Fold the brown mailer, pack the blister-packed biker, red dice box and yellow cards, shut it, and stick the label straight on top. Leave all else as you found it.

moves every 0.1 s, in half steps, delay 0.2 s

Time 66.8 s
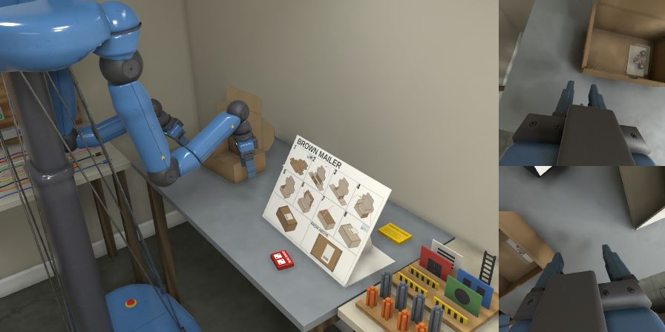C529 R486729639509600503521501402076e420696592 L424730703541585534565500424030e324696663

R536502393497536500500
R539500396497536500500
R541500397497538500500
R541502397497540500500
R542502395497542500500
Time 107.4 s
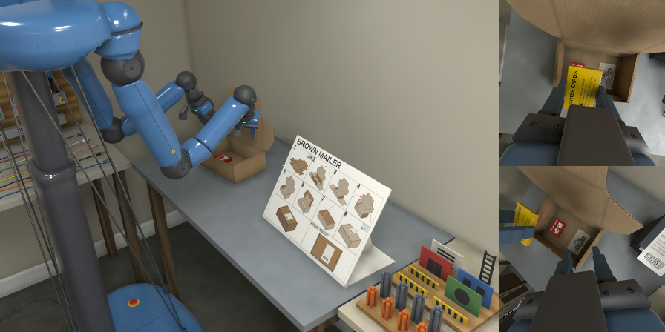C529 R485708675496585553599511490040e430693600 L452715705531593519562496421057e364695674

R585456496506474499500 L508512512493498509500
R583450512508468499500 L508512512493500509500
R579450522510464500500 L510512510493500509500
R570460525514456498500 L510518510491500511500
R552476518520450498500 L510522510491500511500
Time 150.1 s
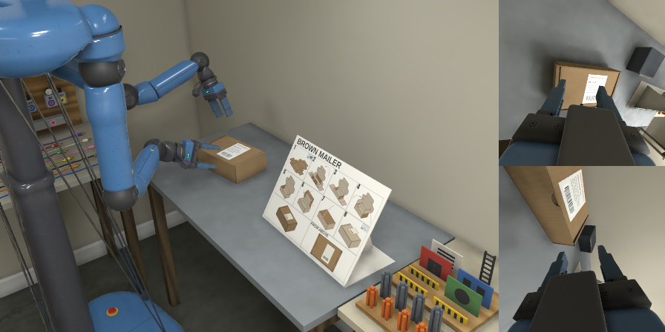C529 R456723664587536534528408526060e394697565 L462710725535593486563466430060e376670690

done
